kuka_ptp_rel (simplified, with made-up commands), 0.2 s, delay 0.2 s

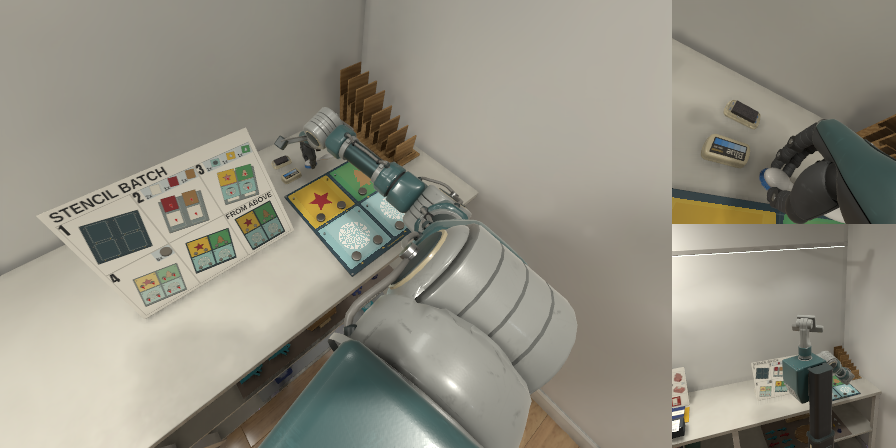R joints 16 45 -5 82 27 -63 29, 567 -477 71, 1 -2 -100, 88 -47 2, 16, tips 15 28 124, 24 59 126, 6 59 125, -11 43 56, -22 42 51. Torso joints 764. Base. Head -49 57. Camera 99 -58 672, 36 -41 -84, -76 -66 0

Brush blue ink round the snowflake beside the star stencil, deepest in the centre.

PTP_REL {A1 -13.29, A2 1.55, A3 7.00, A4 9.73, A5 1.56, A6 1.61, A7 1.01}
GRIP(1.5)
